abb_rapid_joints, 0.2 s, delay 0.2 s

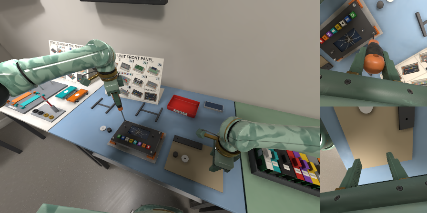R joints 79 51 -97 134 100 -101 41, 316 -185 96, -1 0 -100, 97 -25 -1, 52. L joints 94 45 -87 94 126 -113 24, 508 244 210, 0 1 -100, 88 47 0, 31. Torso joints 356. Base. Camera 139 8 573, 69 7 -72, 10 -100 0
T_ROB_R: MoveAbsJ [79.3,50.8,-97.1,134.1,99.8,-100.7,40.9], vmax, fine, tool0;
T_ROB_R: g_MoveTo 51.8;
T_ROB_L: MoveAbsJ [94.2,45.0,-87.0,94.4,125.6,-112.7,24.3], vmax, fine, tool0;
T_ROB_L: g_MoveTo 31.0;
Set_torso [355.9];
Set_base [0.0,0.0,0.0];

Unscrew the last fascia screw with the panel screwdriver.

T_ROB_R: MoveAbsJ [79.4,50.8,-97.0,134.0,99.9,-100.7,40.8], vmax, fine, tool0;
T_ROB_L: MoveAbsJ [100.3,45.2,-96.0,94.6,125.7,-104.6,75.1], vmax, fine, tool0;
T_ROB_L: g_MoveTo 0.0;
Set_base [0.1,0.1,0.0];
